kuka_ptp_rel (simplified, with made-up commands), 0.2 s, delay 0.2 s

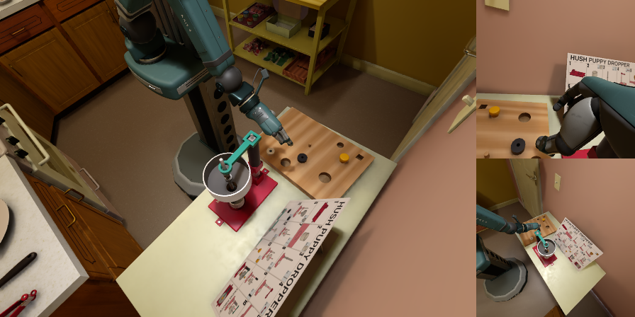R joints -92 33 121 -26 40, 8 581 196, -39 34 -85, 48 87 12, 33, tips 15 14 124, 15 80 125, 6 44 75. Torso joints 668. Base. Camera 379 820 788, -31 -43 -85, -68 73 -11

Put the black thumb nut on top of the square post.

PTP_REL {A1 -0.35, A2 6.48, A3 -0.74, A4 -8.31, A5 7.90}
GRIP(33.3)
